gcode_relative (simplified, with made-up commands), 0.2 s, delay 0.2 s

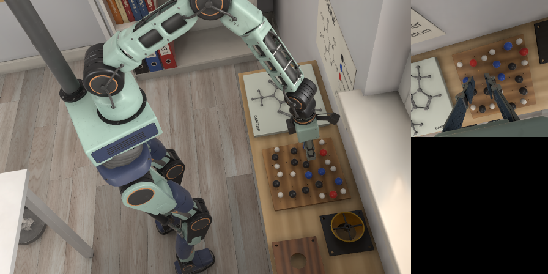R 482 -297 64, 10 -5 -99, -36 -93 1, 30. Base. Camera 30 -906 1260, 13 57 -81, 88 -44 -16

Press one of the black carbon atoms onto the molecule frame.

G91 G1 X-1.3 Y-0.8 Z0.8 A0.0 B0.0 C-3.1 S30.2
